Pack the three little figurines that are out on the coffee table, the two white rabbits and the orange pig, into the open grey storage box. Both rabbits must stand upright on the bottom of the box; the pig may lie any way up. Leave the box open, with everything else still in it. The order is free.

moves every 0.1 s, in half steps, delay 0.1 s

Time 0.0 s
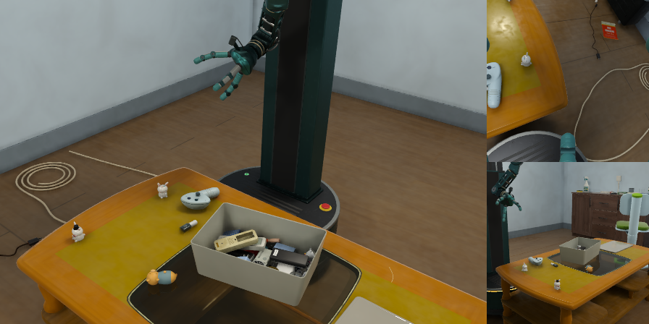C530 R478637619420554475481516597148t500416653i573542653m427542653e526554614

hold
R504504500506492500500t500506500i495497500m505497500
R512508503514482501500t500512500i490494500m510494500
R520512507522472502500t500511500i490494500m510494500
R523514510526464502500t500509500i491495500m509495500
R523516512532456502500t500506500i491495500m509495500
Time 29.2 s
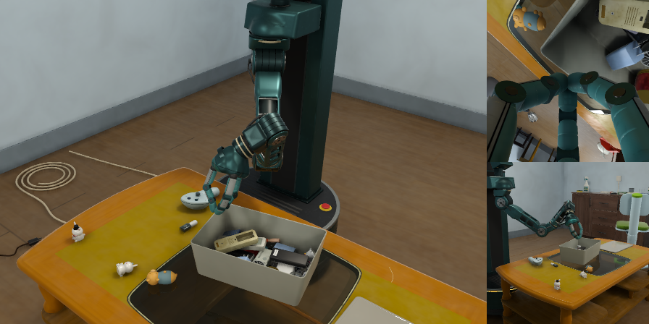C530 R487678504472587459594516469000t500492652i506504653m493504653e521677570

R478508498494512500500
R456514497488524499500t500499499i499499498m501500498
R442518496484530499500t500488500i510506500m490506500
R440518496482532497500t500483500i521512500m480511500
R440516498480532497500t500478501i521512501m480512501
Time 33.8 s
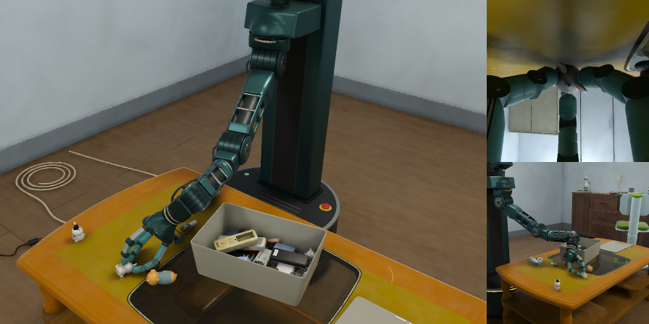C530 R430717495438559448533459415022t500480653i516510653m484509653e496672571

Rt500505500i495497500m505497500
Rt500505500i497498500m503498500
Rt500504498i493496496m507496496
Rt500508495i487493492m513492492
Rt500511493i482490488m518490488
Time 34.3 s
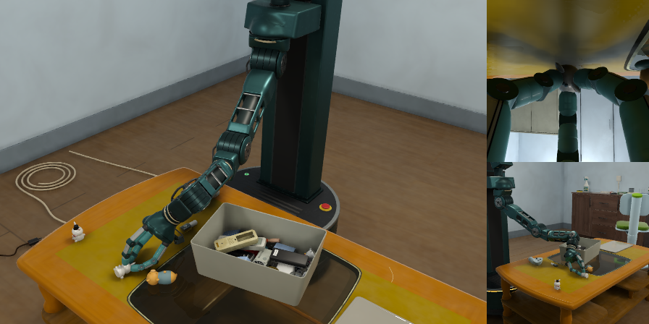C530 R430716495438559448533459415013t500486652i513507653m487507653e496672571

Rt500507496i487493492m513492492
Rt500500501i496498498m505497498
Rt500496502i501501500m499500500
Rt500495502i502501501m498501500
Rt500495502i503502501m498501500
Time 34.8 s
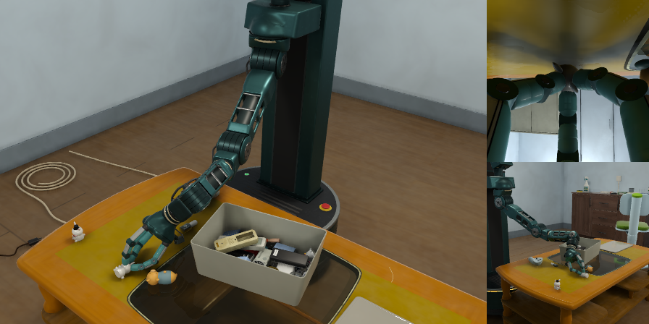C530 R430716495438559448533459415012t500487651i513507652m487508653e496672571

Rt500496501m497501500
Rt500494500i506503500m494503500
Rt500489500i509505499m491505499
Rt500486500i512507499m488507499
hold
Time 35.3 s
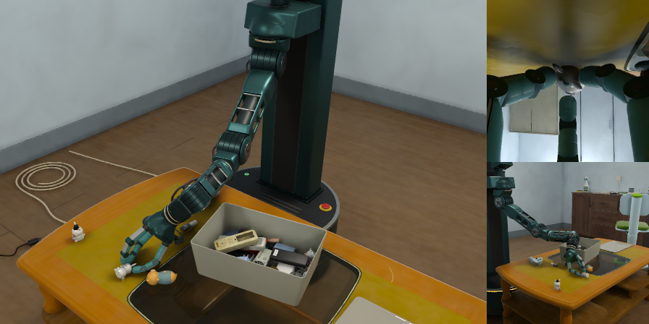C530 R430717495438559448533459415031t500476652i520512653m480512653e496672572

hold
Rm498501500
hold
hold
R492498493500490500500
R487498489500480500500
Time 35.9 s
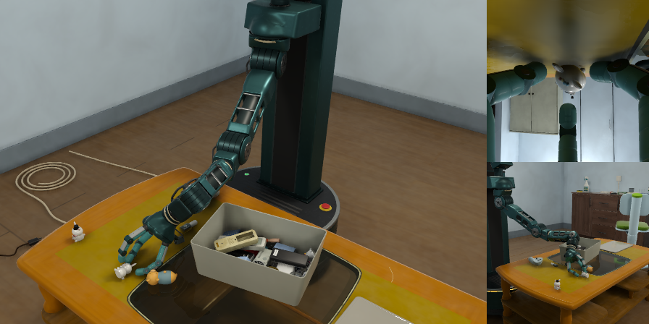C530 R430717495438559448533459415047t500468652i528516652m472516652e496672571

R485500489500476500500
R489502489500478500500
R492502493500486500500
hold
hold
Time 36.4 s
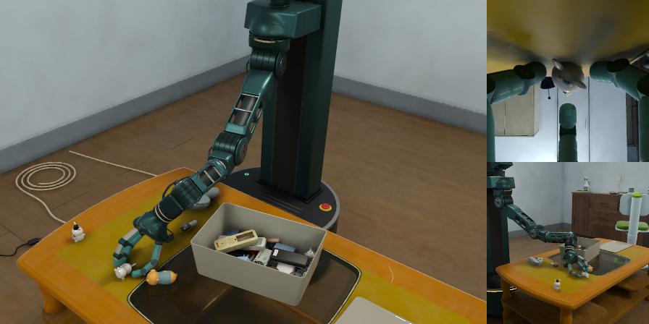C530 R428717492448559438547460421047t500468652i528516652m472516652e493674574

Rt500502500i498499500m502499500
Rt500504500i496498500m504498500
Rt500504500
Rt500504500i496498500m504498500
Rt500504500i496498500m504498500
Rt500504500i496498500m504498500
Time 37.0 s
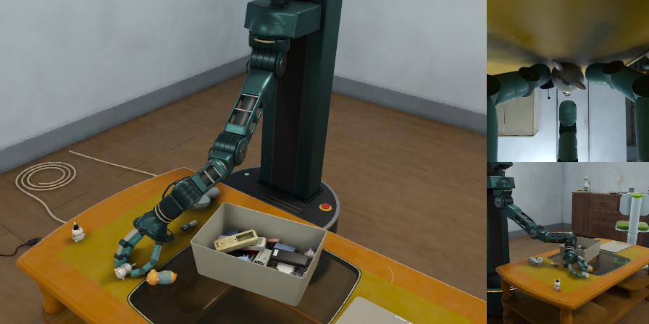C530 R428717492448559438547460421038t500473652i524514652m477514652e493674574

Rt500504500i496498500m504498500
Rt500504500i496498500m504498500
Rt500502500i498499500m504498500
Rt500499500i500500499m504498500
Rm504498500
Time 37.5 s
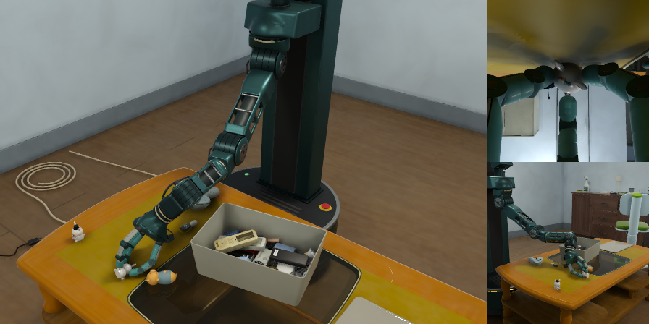C530 R428717492448559438547459421028t500477653i521512653m482510652e493674574

Rm504498500
Rm504498500
Ri501500501m504498500
Rm504498500
Rt500503499i498499499m502499498
Rt500506498i493496497m506496496
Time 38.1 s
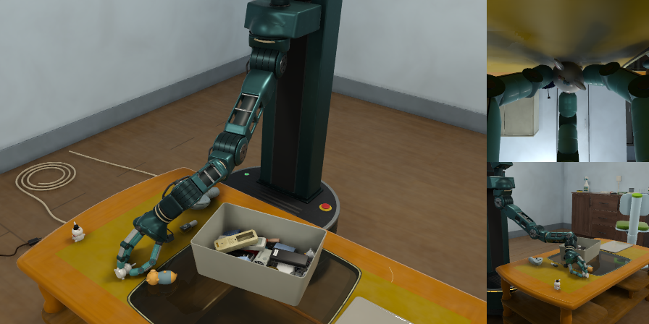C530 R428716492448559438547459422026t500476653i522512653m487507653e493674574

hold
Rt500505498i494496497m506496497
Rt500506498i493496497m507496497
R500502500t500507497i492495496m507496496
Rt500508497i491495496m508495496
